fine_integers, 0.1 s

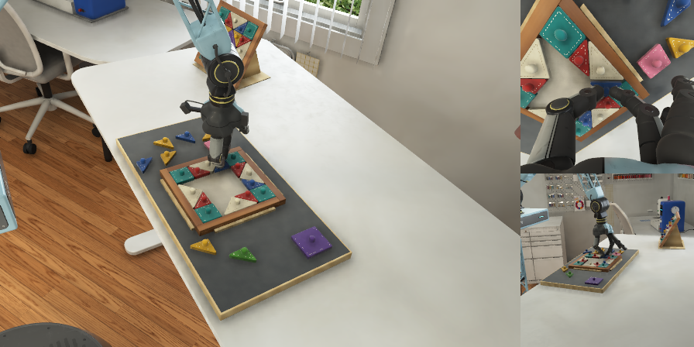R 654 79 73, 5 4 -100, 69 72 7, 8, tips 0 -18 176, 30 111 167, 0 13 178, -30 117 164. Base. Camera 229 -751 822, 42 63 -65, 87 -49 8
65431,7871,7291,11575,28849,937,813,0,-1795,17574,3034,11134,16718,0,1348,17827,-3034,11654,16410,0,0,0

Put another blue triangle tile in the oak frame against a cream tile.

65542,8187,6744,11577,28844,940,0,0,-1505,17457,3034,11126,16726,0,898,17672,-3034,11755,16323,-4,0,1
